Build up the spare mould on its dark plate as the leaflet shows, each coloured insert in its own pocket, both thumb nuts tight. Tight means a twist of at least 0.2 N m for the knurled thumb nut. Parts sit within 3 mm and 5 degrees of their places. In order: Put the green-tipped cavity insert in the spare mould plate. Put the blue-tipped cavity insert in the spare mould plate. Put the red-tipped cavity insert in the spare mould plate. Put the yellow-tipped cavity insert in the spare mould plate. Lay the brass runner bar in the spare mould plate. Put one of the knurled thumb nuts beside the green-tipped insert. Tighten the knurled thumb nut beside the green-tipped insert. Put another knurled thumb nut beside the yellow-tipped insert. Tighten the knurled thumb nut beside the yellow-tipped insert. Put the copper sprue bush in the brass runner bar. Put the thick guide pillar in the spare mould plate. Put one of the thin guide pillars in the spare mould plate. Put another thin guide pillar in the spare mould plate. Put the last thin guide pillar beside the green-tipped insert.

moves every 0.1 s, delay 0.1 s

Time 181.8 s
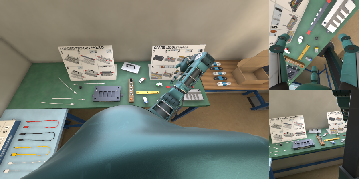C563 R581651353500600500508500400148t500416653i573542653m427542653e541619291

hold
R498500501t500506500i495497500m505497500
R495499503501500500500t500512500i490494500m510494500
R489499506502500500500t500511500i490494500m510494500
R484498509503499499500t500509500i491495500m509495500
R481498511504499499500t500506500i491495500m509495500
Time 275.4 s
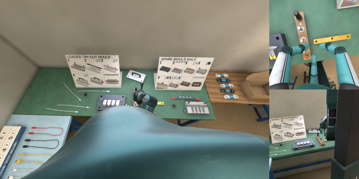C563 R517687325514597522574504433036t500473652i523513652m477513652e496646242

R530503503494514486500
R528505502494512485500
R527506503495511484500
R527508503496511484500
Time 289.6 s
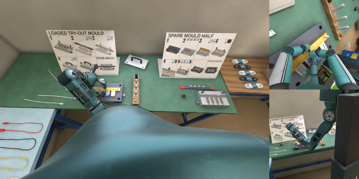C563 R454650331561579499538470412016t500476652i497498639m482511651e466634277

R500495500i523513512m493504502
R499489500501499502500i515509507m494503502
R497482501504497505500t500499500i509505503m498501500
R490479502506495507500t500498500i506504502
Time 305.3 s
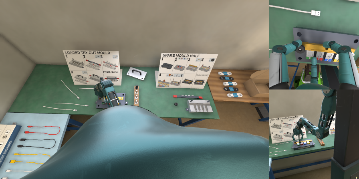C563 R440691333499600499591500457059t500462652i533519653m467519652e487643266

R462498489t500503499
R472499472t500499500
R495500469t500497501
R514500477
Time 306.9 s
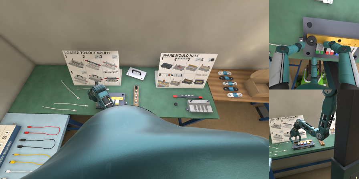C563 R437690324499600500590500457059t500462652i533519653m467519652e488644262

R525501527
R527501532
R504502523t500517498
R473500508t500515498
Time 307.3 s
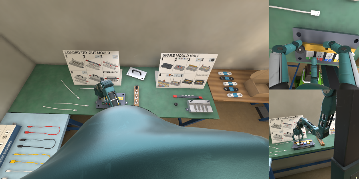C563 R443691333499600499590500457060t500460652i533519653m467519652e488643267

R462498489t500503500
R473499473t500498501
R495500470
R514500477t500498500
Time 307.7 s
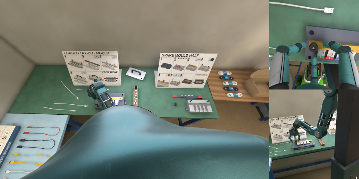C563 R434691325500600500590500457059t500462653i533519653m467519652e486643265

R523500498
R525500517
R526501527
R527501531
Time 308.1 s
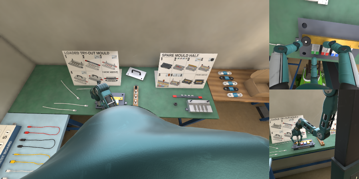C563 R440690329498600500591502458069t500447654i533519653m467519652e488644265

R503502522t500517498
R472500508t500514498
R462498489t500503500
R473500473t500498501
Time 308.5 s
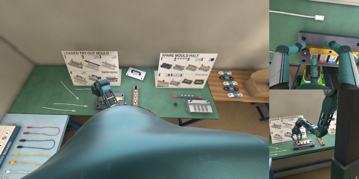C563 R432691331500600499590500457058t500464652i533519653m467519652e483642269

R495500469
R514500477t500498500
R524500498
R523500516
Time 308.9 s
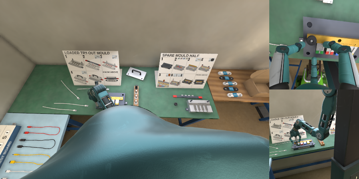C563 R436691324499600500590500457059t500462653i533519653m467519652e488644262

R513500517
Rt500506499
R507502507t500513498
Rt500515498
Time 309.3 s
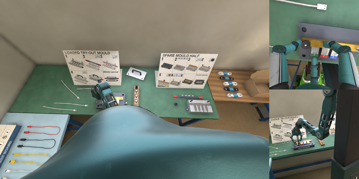C563 R439690328499600500590501457066t500452653i533519653m467519652e488644264

Rt500516498
R505501497t500518497
Rt500520497
R509501500t500522496
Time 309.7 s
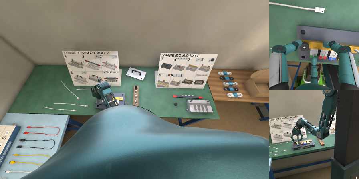C563 R439690329499600500590501457065t500453654i533519653m467519652e488644264

R521501509t500523495
R520501513t500524495
R490501509t500520495
R463499502t500496501
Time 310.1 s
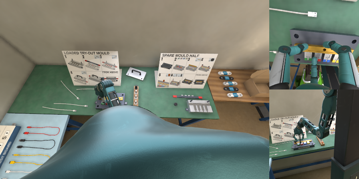C563 R441691334499600499590501456050t500476649i533519653m467519652e486643268

R461500485t500487503
R479501472t500485504
R502500471
R519499482t500497501
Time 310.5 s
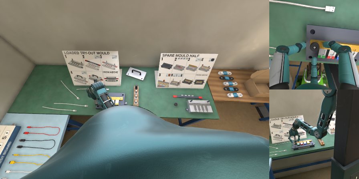C563 R433691325500600500590500457059t500462653i533519653m467519652e486643264

R525499503
R524500520
R527501529t500502499
R522501532t500510498
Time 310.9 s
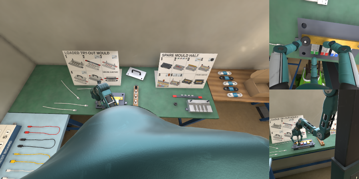C563 R441690330499600500591501458069t500447654i533519653m467519652e489644266

R494502519t500518498
R467499503t500510498
R464498483t500501500
R479500470t500498501
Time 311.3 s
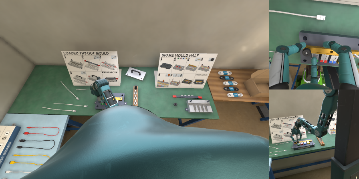C563 R431690330500600499590500457058t500464652i533519653m467519652e483642268

R500500470t500497501
R517500483
R525500505
R526500522
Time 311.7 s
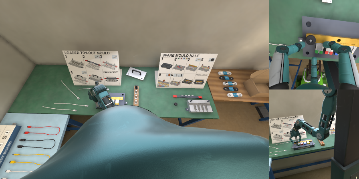C563 R437690325499600499590501457060t500461653i533519653m467519652e487644262

R528501528
R522501530t500511499
R493502517t500518498
R466499503
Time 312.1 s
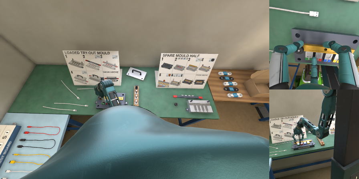C563 R441691333499600499590500457059t500462653i533519653m467519652e487643267

R463499483t500501500
R479500471t500498500
R501500471t500497500
R518500483
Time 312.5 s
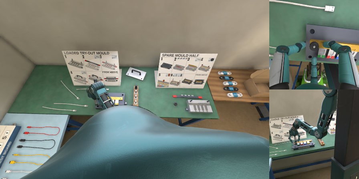C563 R433691326500600500590500457059t500462652i533519653m467519652e486643264

R525500504
R525500521
R527500528
R522501530t500511499
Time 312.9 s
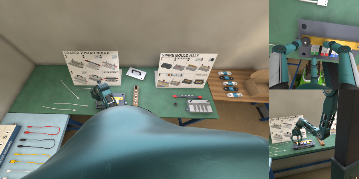C563 R443690332499600500590501457067t500450653i533519653m467519652e489644265

R493502518t500518498
R467499503
R463498483t500501500
R479500470t500498501
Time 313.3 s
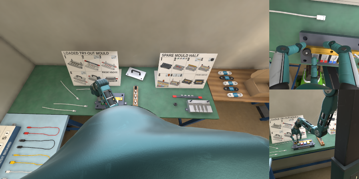C563 R431690330500600499590500457058t500464652i533519653m467519652e483642268

R501500471t500497501
R518500483
R525500505t500499500
R525500521
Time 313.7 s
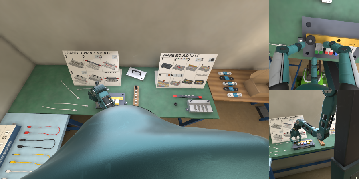C563 R437690325499600499590501457060t500461653i533519653m467519652e487644262

R527501528
R522501530t500511498
R494502518t500518498
R467499506500500500500
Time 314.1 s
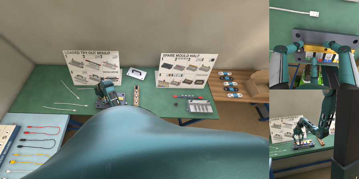C563 R441691333499600499590500457059t500462652i533519653m467519652e487643267

R465500494t500501500
R478501489501492500500t500503500i496498500m504498500
R491501493500477500500t500504500i491495500m509495500
R498501498500463500500i496497500m504497500
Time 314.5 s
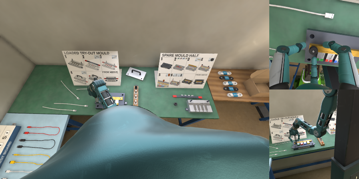C563 R432691332500600500597500477048t500467652i528516653m472516653e483641271

R502500502500457501500t500504500i495497500m505497500
R502499502500456501500t500504500i497498500m503498500
R500499500500457500500t500501501i499500500m501500500
R498500499500464500500t500505498i492495497m508495497
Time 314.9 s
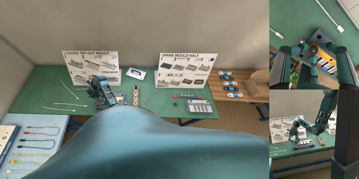C563 R431691331500600500595500530041t500471652i525514653m475514653e479637278

R499500500499480500500t500501500i499499500m501499500
R500500501499495500500t500506500i495497500m505497500
Rt500509501i493496501m507496501
R501500500500503500500t500511500
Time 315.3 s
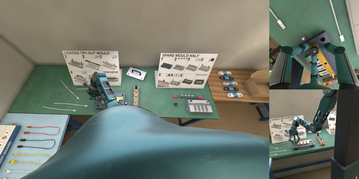C563 R431691332500600500589501546028t500477652i519511652m481511652e478636282

R501500499500503500500t500509496i487493494m513493494
R500500499t500516491i477487485m523487485
R500500500500501500500t500521487i471483479m528484479
Rt500521487i471483478m528484479
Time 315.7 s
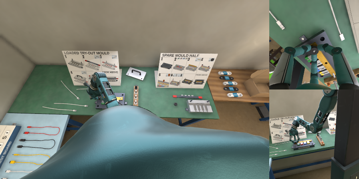C563 R431691331500600499590500543020t500482651i516509652m484509651e479636281

hold
Rt500521488
hold
hold
R499497500
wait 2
R500497499500511500500
R500497499500522500500
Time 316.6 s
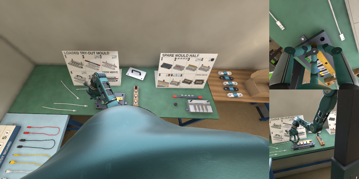C563 R431691331500600499592500538020t500482651i516509651m484509651e479636280

R500497499500527500500
R499497499500528500500
R500497499500528500500
R500497500501528500500
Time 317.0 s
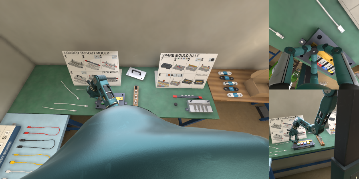C563 R431691331500600499600500505020t500482650i516509651m484509651e481639274

R499498499501528500500
R499498499501527500500
R500498500500521501500
R500498500500515501500
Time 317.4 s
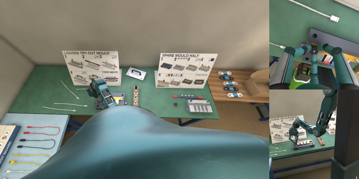C563 R431691331500600500594500466020t500482651i516509651m484509651e482641270

R499498499500511500500
R499498499500510499500
R500500500500500500500
hold
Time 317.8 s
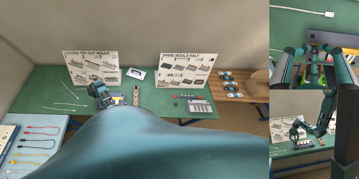C563 R431691331500600499590500456020t500482651i516509651m484509651e482642269

hold
hold
hold
R500499500t500518490i474484482m526485482
R500498500t500509496i487492493m513493493
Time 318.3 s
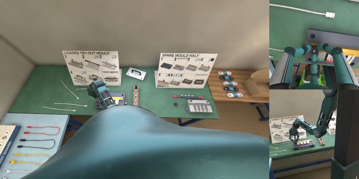C563 R431691332499600500592500460020t500482651i516509651m484509651e483641269

Rt500499500i500500501m500500501
Ri501500500m499500500
Rt500499500i501501500m499501500
Rt500498500i501501499m499500499
R500496499t500496500i503501499m498501499
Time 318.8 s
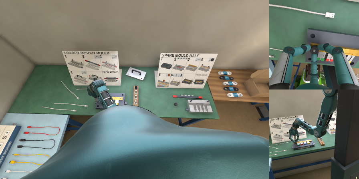C563 R431691332499600500591501459025t500479651i518511652m482511652e483641269

R501491499m498501499
R501483500t500499500
R504475500t500498501i503502501m496502501
R513469499501501501500t500497501i504502501m496502501
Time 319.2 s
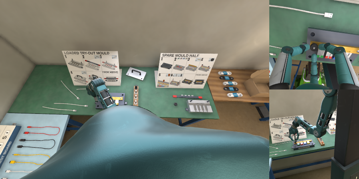C563 R432684332499600500591501459031t500476651i521512651m479512651e482641270

R526469498502501501500t500496501
R540475496504501502500
R551483495505502503500m499501500
R557491494507502503500
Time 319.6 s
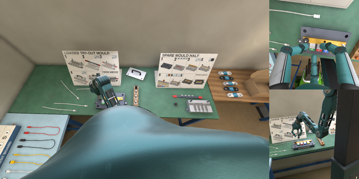C563 R449673330495600507590507457038t500472652i524514652m476514652e489644264

R558495495509503502500
R558498494510503501500
R557500494511503501500
R558501494512503500500
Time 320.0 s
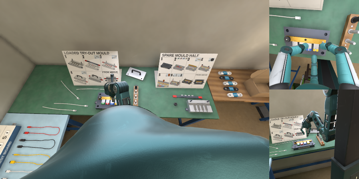C563 R473672328493597522588517455039t500472652i524514652m476514652e497646250

R558501495513504498500
R557501495512504496500
R557501495511504494500
R557501495509504493500
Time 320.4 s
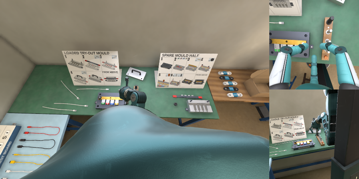C563 R497672326499592538586520454039t500472652i524514652m476514652e496646238

R557501496507505492500
R558501496504505492500
R558501496501505492500
R558501497498505492500
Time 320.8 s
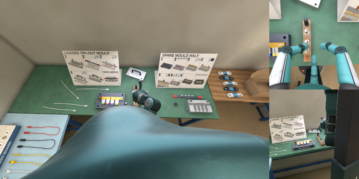C563 R518672325509590543585515450039t500472652i524514652m476514652e494646239

R558501497496505493500
R558500497493505494500
R558500497492505496500
R558500497491505498500
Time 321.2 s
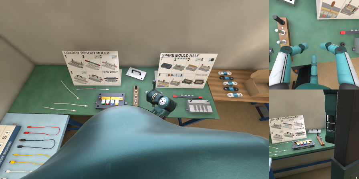C563 R544672323519592534582504443039t500472652i524514652m476514652e502646250

R559500497490504500500
R558500497490504501500
R558502497491504502500
R556507496492503502500
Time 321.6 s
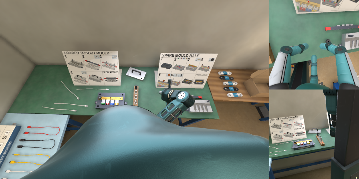C563 R565673321519596522579499439039t500472652i524514652m476514652e519642261

R553512496492502503500
R543518498491502506500
R534522499490502509500
R523525500490501510500
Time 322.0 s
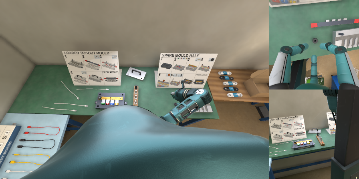C563 R585681320508599508578498437039t500472652i524514652m476514652e536634269

R514526500491501510500
R505523500494501507500
R501518499497501503500
R499512499499500501500
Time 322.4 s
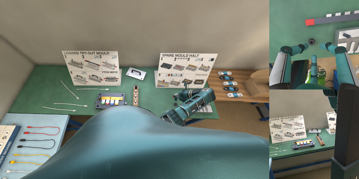C563 R587690319500600500577500436039t500472652i524514652m476514652e544627274

R499508500
R499505500
R500503500
hold
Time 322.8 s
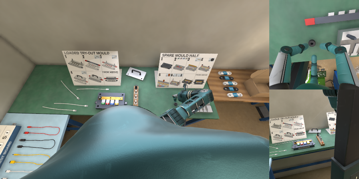C563 R587692319500600500577500437039t500472652i524514652m476514652e545626274

hold
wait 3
R500501500
R500502500
hold
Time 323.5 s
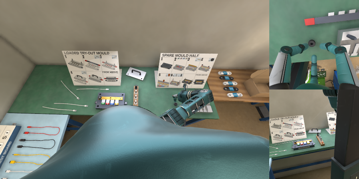C563 R587692319500600500577500437039t500472652i524514652m476514652e545626274

hold
hold
R497507503
R494514505
R494518504
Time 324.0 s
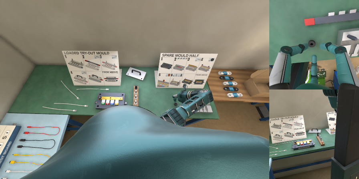C563 R586695321500600500577500437039t500472652i524514652m476514652e545626275

R497517502500500499500
R499514501
R499510500t500502500i498499500m502499500
R500506500t500508500i493496500m506496500
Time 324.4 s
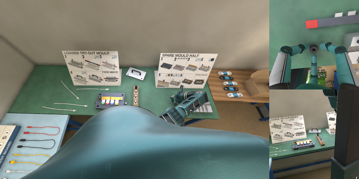C563 R585701321500600500577500437039t500472652i524514652m476514652e545626275

Rt500511500i490494500m509495500
Rt500502499i497498499m502499499
Rt500510496i487492494m513492494
Rt500519490i476486485m524486485
